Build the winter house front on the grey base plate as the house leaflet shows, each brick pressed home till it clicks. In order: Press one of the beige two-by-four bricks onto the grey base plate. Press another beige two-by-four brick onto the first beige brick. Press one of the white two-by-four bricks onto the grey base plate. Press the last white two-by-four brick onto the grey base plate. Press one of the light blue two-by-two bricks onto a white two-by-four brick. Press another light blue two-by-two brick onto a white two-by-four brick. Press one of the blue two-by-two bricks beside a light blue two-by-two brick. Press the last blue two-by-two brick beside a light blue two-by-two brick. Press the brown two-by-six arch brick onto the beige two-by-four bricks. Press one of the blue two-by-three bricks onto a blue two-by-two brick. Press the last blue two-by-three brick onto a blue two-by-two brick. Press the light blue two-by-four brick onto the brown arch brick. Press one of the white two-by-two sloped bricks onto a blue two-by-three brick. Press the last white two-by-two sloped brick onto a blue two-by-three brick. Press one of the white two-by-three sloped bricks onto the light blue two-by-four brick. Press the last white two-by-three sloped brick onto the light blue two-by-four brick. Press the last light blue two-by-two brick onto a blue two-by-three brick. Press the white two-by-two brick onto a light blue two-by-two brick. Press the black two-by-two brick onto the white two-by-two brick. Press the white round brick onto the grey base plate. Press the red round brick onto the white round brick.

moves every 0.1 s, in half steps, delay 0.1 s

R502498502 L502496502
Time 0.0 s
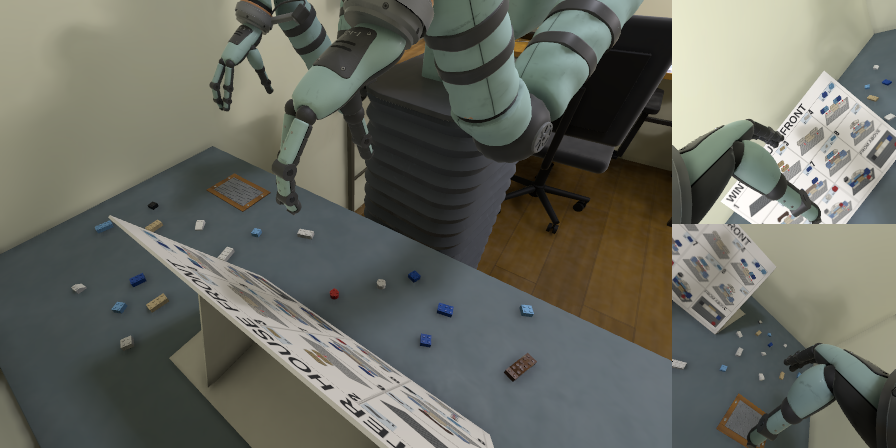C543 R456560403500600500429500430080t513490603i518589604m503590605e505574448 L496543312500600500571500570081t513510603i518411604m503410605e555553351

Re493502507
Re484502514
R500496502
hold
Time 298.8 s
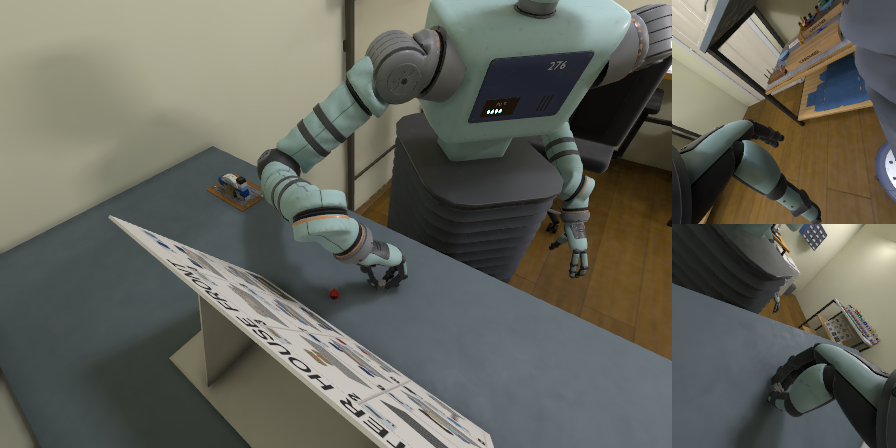C543 R515619338500600500600500509009t513528604i520549605m505550605e466597397 L650680398500600501488499599081t513510603i518411604m503410605e649598484

R502484502
R500468502t500510497
R499450506m500495498
R493434511e475460493
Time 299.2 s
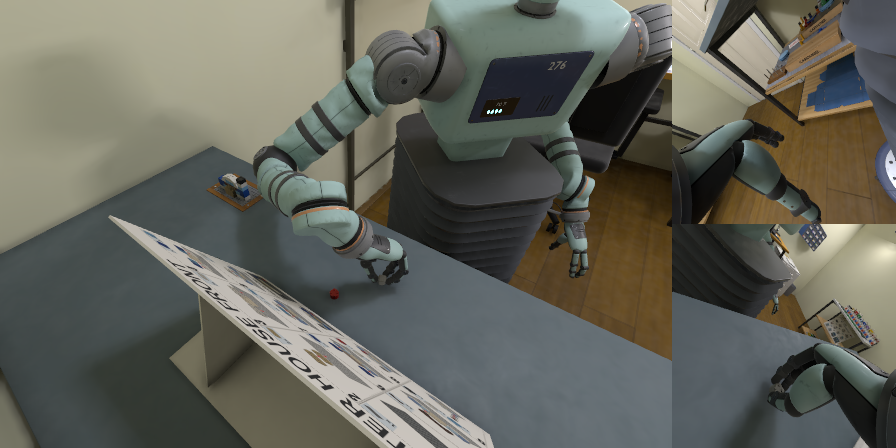C543 R515615339500600500600500509008t513528604i520548605m505550605e464595396 L650680398500600501488499599081t513510603i518411604m503410605e649598484

R477426525t501511497i498495499m500494498e469452512
R460428544t501512496m500494497e465446541
R439454569i498494498e474460578
R421482585e487478611
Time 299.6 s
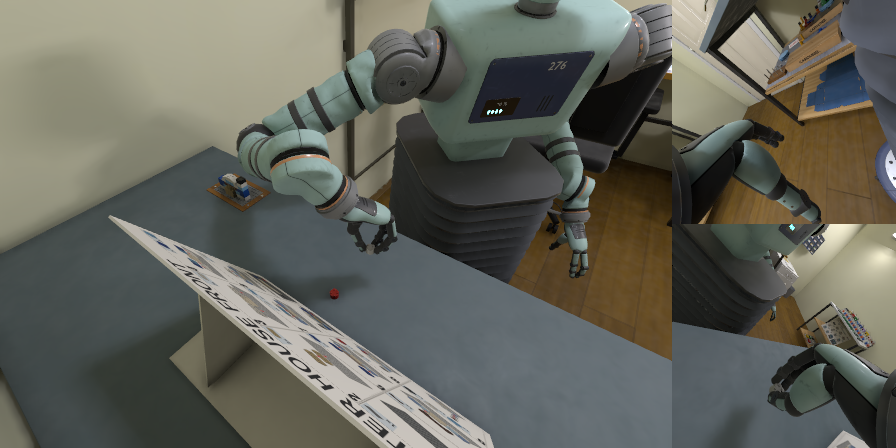C543 R508600345500600500600500509008t513529604i520549605m505550605e457584399 L650680398500600501488499599081t513510603i518411604m503410605e649598484

R414494592e498484621
R412498595e508478618
R412498593e510458620
R415498590502504502500e513436613
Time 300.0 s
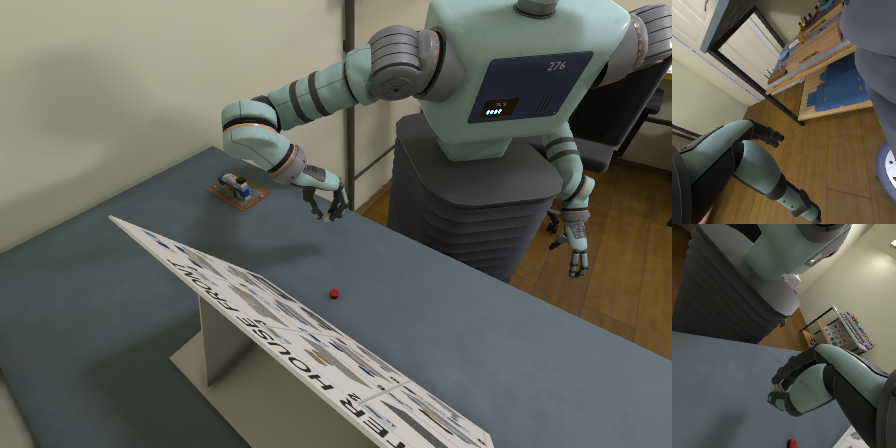C543 R488599365501600499600499509008t513529604i520548605m505550605e456580424 L650680398500600501488499599081t513510603i518411604m503410605e649598484

R430498576502524502500e526456601
R444498560502546502500e540490587
R454498549502558502500e549512576
R461498542502564502500e551518564
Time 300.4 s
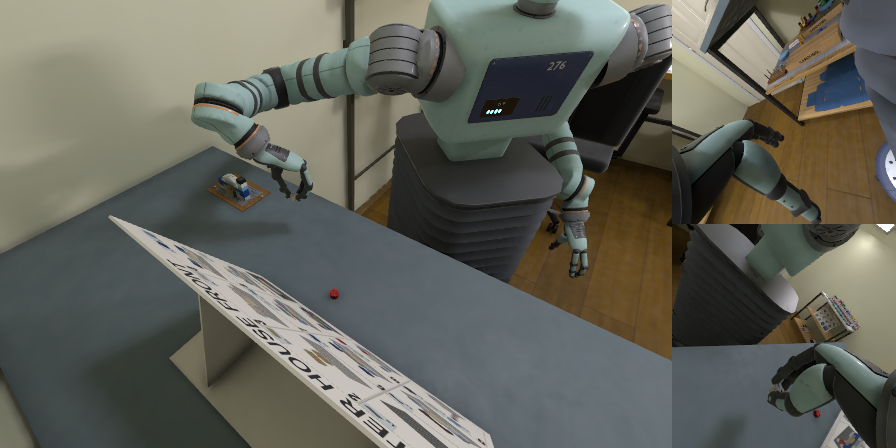C543 R473599380501600500599499485008t513529604i520548605m505550605e462573446 L650680398500600501488499599081t513510603i518411604m503410605e649598484

R465498537500566502500e554520557
R468496535500566502500e555522551
R470496534500566500500
R472498532500566500500
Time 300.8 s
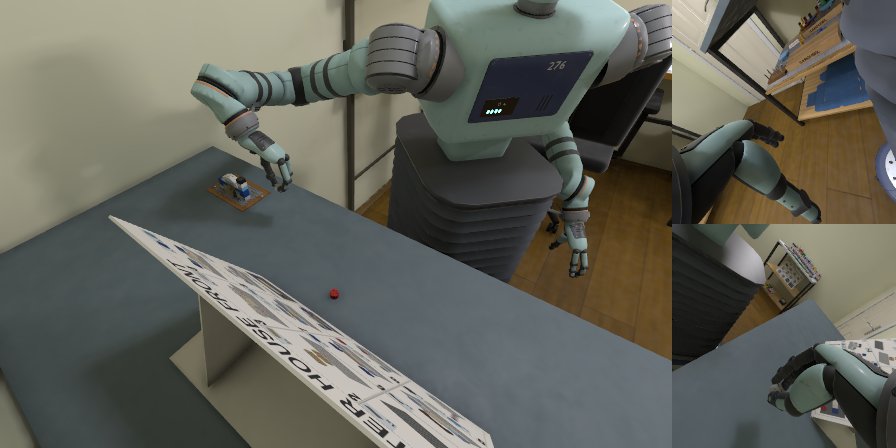C543 R465599388500600500579500438008t513529604i520548605m505550605e473577460 L650680398500600501488499599081t513510603i518411604m503410605e649598484

R472498530500564500500e554528529
R472498530502564502500e551532519
R473498528500564500500
R473496528500564500500
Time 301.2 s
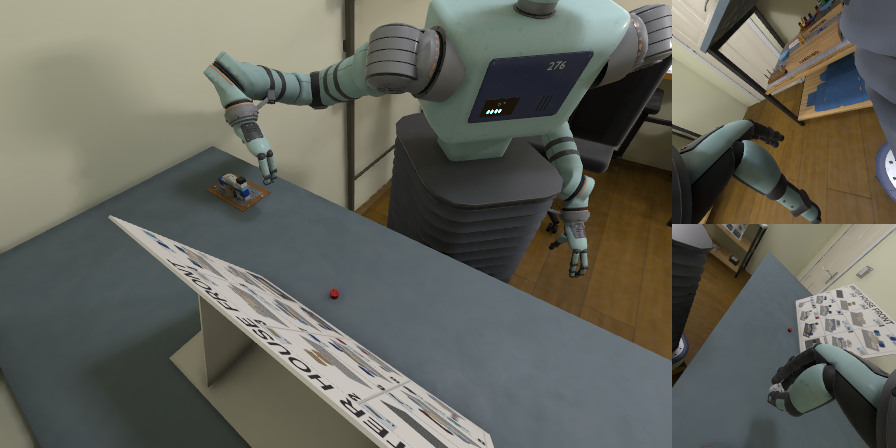C543 R458599395500600500539500408008t513529604i520548605m505550605e485583467 L650680398500600501488499599081t513510603i518411604m503410605e649598484

R474496530500566502500e547512518
R473498528500566502500t500511497e544516512
R473498528500564500500e540516509
R473496528500564500500e536510509
